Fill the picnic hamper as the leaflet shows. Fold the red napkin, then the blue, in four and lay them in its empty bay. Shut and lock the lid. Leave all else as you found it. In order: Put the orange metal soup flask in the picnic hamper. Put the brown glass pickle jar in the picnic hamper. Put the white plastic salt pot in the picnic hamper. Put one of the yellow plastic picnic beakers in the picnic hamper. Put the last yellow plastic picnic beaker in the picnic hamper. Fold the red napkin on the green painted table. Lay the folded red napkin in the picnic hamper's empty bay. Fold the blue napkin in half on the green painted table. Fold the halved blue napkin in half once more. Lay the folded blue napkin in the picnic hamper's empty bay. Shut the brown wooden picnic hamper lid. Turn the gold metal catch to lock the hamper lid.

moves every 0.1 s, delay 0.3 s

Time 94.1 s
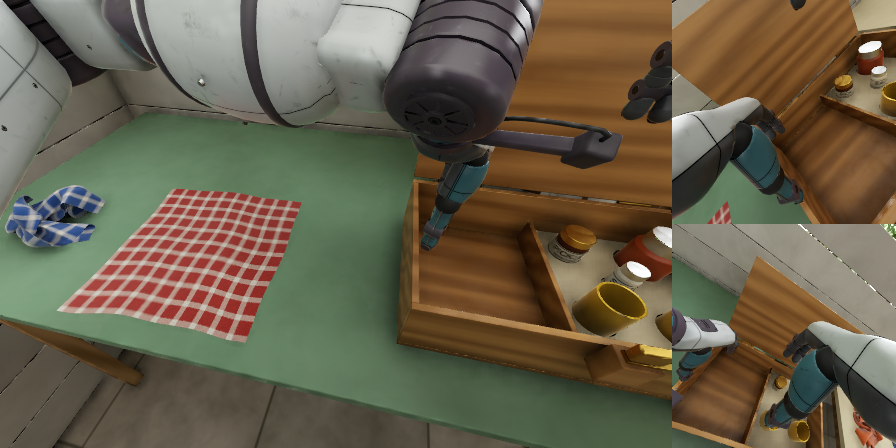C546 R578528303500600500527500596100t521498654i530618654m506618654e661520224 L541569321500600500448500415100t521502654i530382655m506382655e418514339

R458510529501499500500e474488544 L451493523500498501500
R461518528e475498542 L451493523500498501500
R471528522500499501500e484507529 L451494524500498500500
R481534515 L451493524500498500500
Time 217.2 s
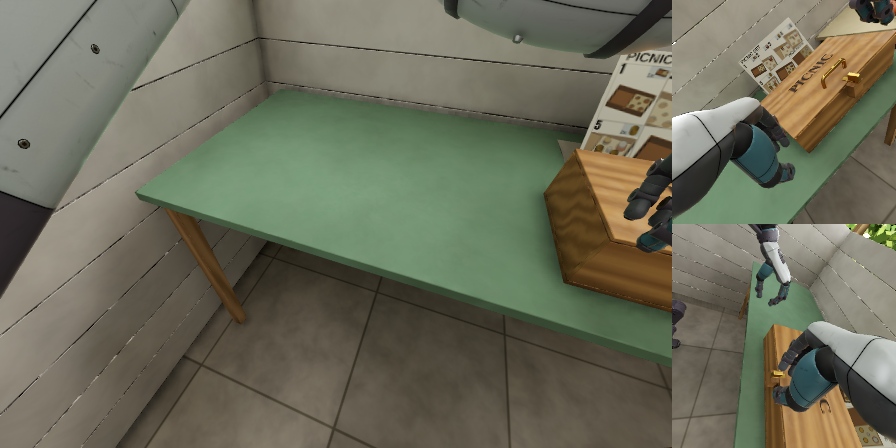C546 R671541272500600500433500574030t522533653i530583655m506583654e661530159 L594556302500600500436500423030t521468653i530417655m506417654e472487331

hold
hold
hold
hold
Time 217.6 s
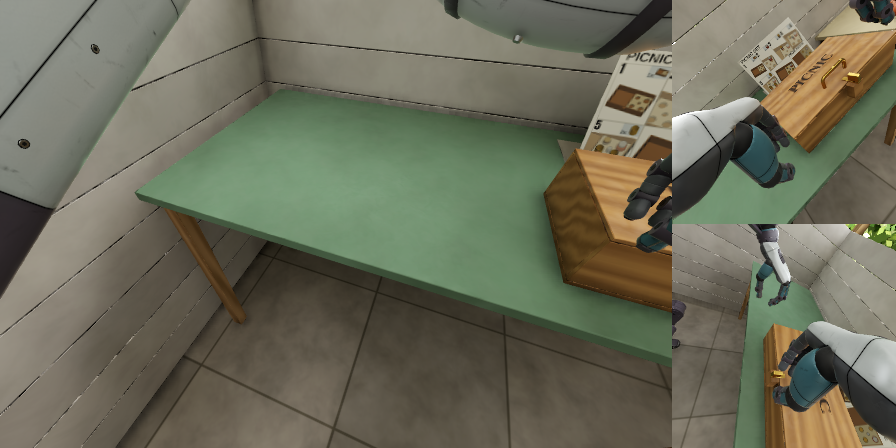C546 R671541272500600500433500574030t522533653i530583655m506583654e661530159 L594556302500600500436500423030t521468653i530417655m506417654e472487331

hold
hold
hold
hold
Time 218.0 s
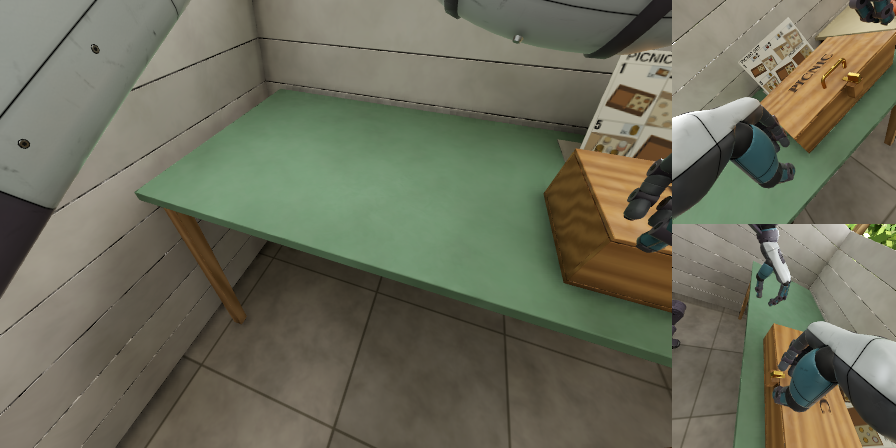C546 R671541272500600500433500574030t522533653i530583655m506583654e661530159 L594556302500600500436500423030t521468653i530417655m506417654e472487331

hold
hold
hold
hold
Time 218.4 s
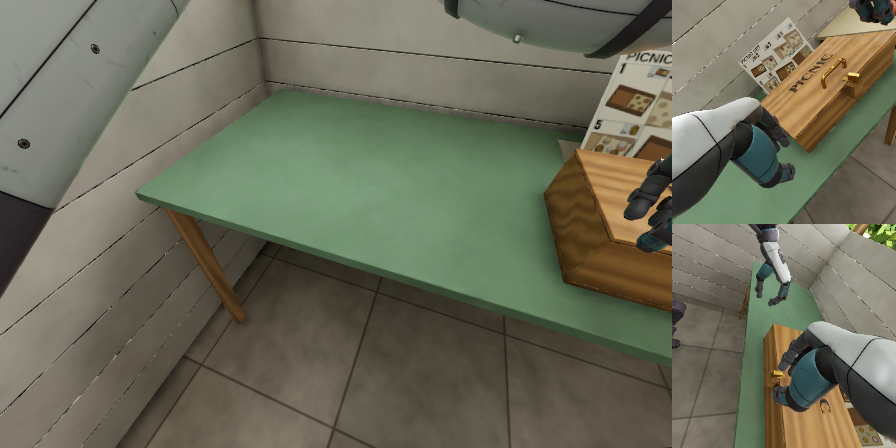C546 R671541272500600500433500574030t522533653i530583655m506583654e661530159 L594556302500600500436500423030t521468653i530417655m506417654e472487331

done
